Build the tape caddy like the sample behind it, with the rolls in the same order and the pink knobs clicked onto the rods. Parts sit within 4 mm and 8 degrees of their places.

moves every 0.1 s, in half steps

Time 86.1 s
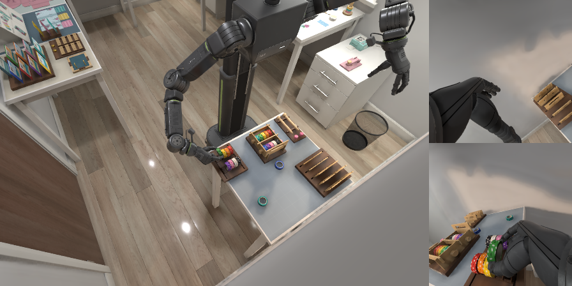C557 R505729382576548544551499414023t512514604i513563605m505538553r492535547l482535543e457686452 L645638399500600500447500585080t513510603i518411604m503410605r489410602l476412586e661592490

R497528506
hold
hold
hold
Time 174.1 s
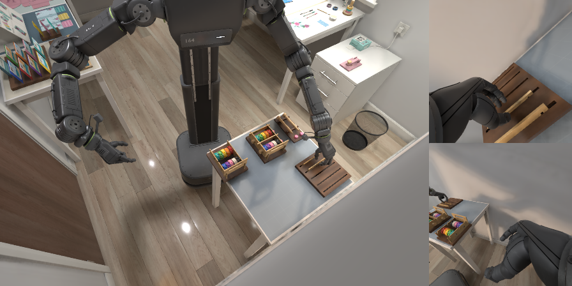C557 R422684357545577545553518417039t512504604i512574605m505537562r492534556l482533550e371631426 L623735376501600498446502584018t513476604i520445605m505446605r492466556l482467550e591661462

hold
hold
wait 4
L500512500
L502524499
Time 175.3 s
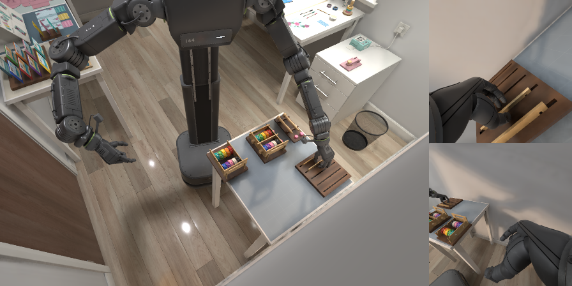C557 R422684357545577545553518417039t512504604i512574605m505537562r492534556l482533550e371631426 L623739375501600499445502584018t513476604i520445605m505446605r492466556l482467550e589661458

hold
hold
hold
Lt500494500i498504500m498504500
Lt500492500
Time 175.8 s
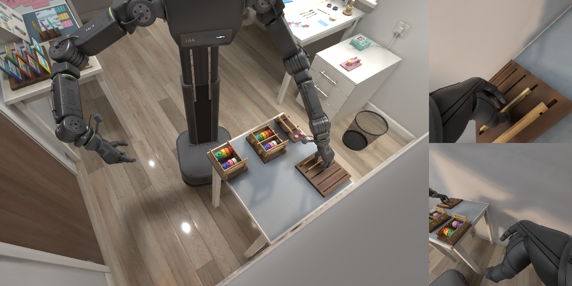C557 R422684357545577545553518417039t512504604i512574605m505537562r492534556l482533550e371631426 L623739374501600498446502584013t513473604i519447605m504448605r492466556l482467550e589661458

Lt501491500i499504500m499504501
Li499504500m500505500
Li500504500m500506499
Lt500496498i499505499m500505498
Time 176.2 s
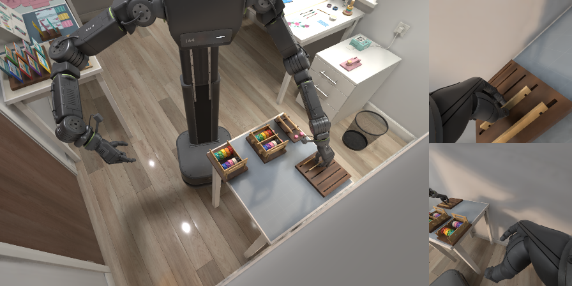C557 R422684357545577545553518417039t512504604i512574605m505537562r492534556l482533550e371631426 L623739374501600498446502584002t513467605i518452605m503453605r492466556l482467550e589661458

Lt500494498i500505499m500505498
Lt500493497i500504499m500507497
Lt500491497i500506498
Lt500490497i499507498m501507497
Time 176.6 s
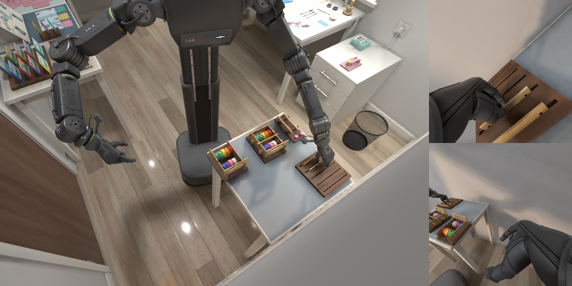C557 R422684357545577545553518417039t512504604i512574605m505537562r492534556l482533550e371631426 L623739374501600498446502584000t513467604i518455605m503455604r492466556l482467550e589661458

Lt500488496m501507496
Lt500486495i499508497m501508496
hold
hold
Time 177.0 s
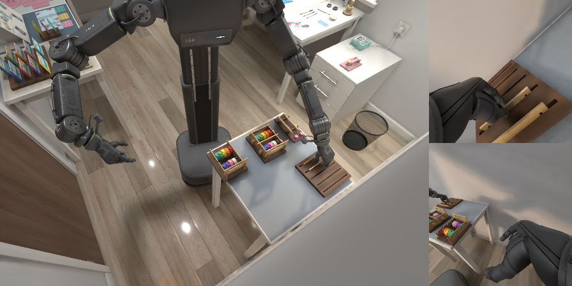C557 R422684357545577545553518417039t512504604i512574605m505537562r492534556l482533550e371631426 L623739374501600498446502584000t513468605i518456605m504456604r492466556l482467550e589661458

L495478503
L486458503
L453442504496500497500
L416436508494500497500
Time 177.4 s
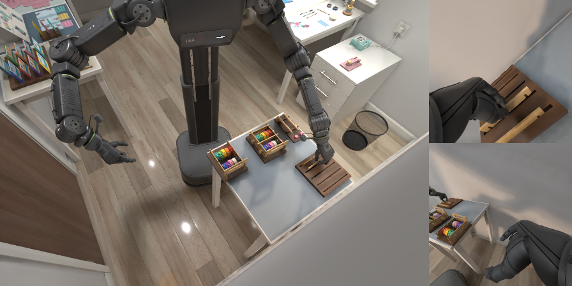C557 R422684357545577545553518417039t512504604i512574605m505537562r492534556l482533550e371631426 L619733374502600498446503584000t513468605i518456605m504456604r492466556l482467550e590661462

L383438509491500496500
L363442511491502496500
L353448509491502496500e455532544
L349454509491502496500e448534534
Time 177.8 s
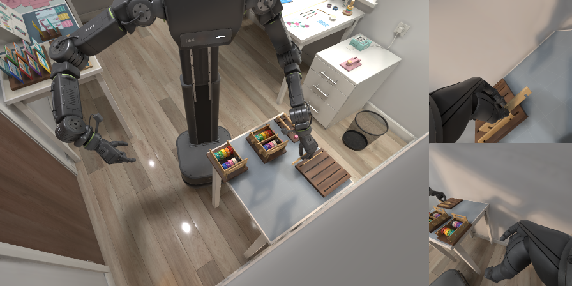C557 R422684357545577545553518417039t512504604i512574605m505537562r492534556l482533550e371631426 L597723376505600493446509584000t513468605i518456605m504456604r492466556l482467550e585666472

L348458507491502496500e439536525
L346464508491502496500e430538517
L346466508491502496500e422538511
L345470509493502495500e417536505
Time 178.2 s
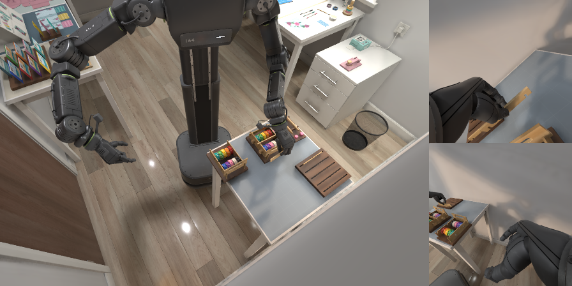C557 R422684357545577545553518417039t512504604i512574605m505537562r492534556l482533550e371631426 L571717377508599487448515584000t513468605i518456605m504456604r492466556l482467550e574672476

L345474509493502495500e411534502
L345478509491502496500e408528496
L345482509491502496500e405524496
L345488509491502496500e401520493
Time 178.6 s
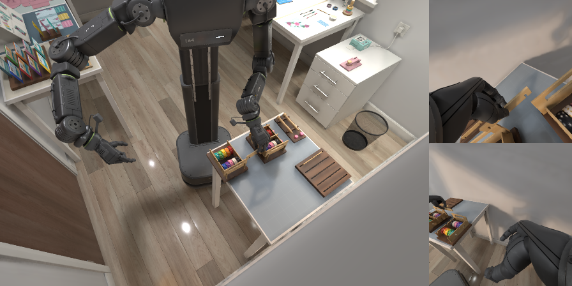C557 R422684357545577545553518417039t512504604i512574605m505537562r492534556l482533550e371631426 L544714378511598483449520584000t513468605i518456605m504456604r492466556l482467550e558677476

L346498508491502496500e401514491
L351510508491502496500e404510489
L373526508e419504488
L402542506
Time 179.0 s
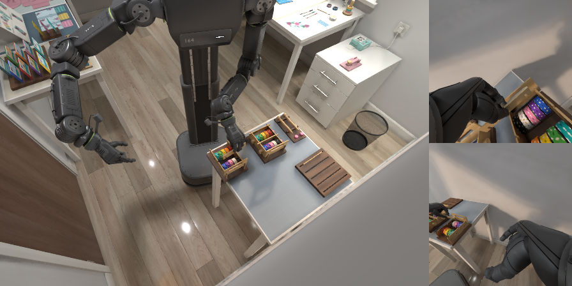C557 R421684357545577545553518417039t512504604i512574605m505537562r492534556l482533550e371631426 L520716379513597478450525583000t513468605i518456605m504456604r492466556l482467550e542679475

L442546506
L472540503
L493526504
hold
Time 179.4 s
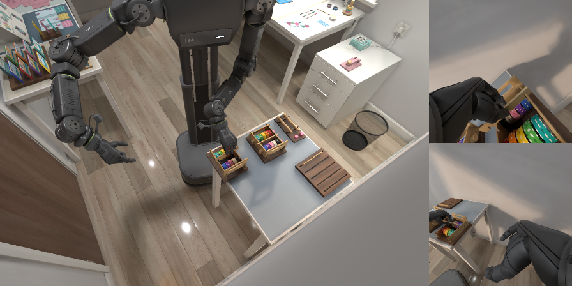C557 R422684357545577545553518417039t512504604i512574605m505537562r492534556l482533550e371631426 L515722379513597478450526583000t513468605i518456605m504456604r492466556l482467550e537679473

hold
hold
hold
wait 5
L505506502494506505500
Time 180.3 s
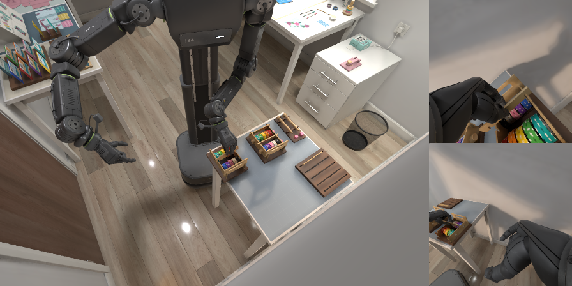C557 R422684357545577545553518417039t512504604i512574605m505537562r492534556l482533550e371631426 L515723379513597478450525583000t513468605i518456605m504456604r492466556l482467550e537679474

L508512503489512510500
L506512503
L504506503495506507500
hold
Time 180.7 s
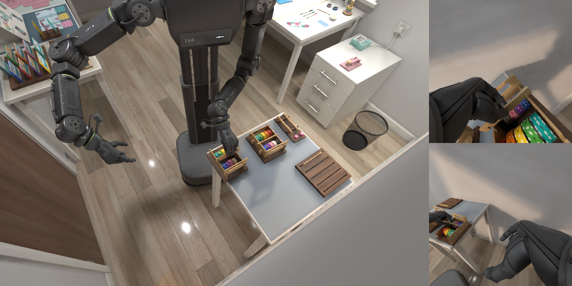C557 R422684357545577545553518417039t512504604i512574605m505537562r492534556l482533550e371631426 L516724379507596473454527584000t513468605i518456605m504456604r492466556l482467550e541679475

hold
hold
hold
hold
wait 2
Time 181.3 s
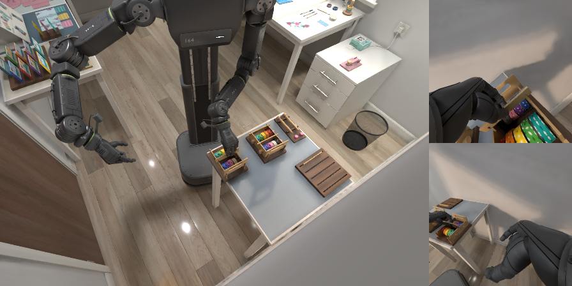C557 R422684357545577545553518417039t512504604i512574605m505537562r492534556l482533550e371631426 L516724379507596473454527584000t513468605i518456605m504456604r492466556l482467550e541679475

hold
L501500502e508500494
L501502502e515500490
Le519500488
L504502503
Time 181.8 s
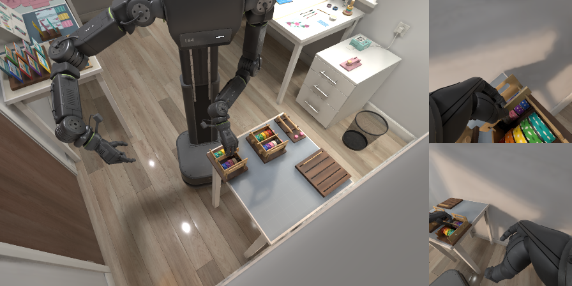C557 R422684357545577545553518417039t512504604i512574605m505537562r492534556l482533550e371631426 L515725379507596473454527584000t513468605i518456605m504456604r492466556l482467550e543679474

L502502504
L502502504
L501502502e505500493
L501504502
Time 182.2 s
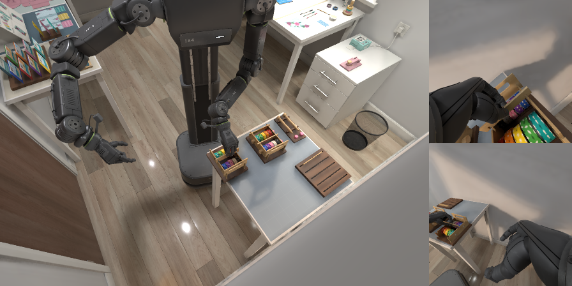C557 R422684357545577545553518417039t512504604i512574605m505537562r492534556l482533550e371631426 L516725379507596473454527584000t513468605i518456605m504456604r492466556l482467550e544679474

hold
L503504501
hold
L501502502
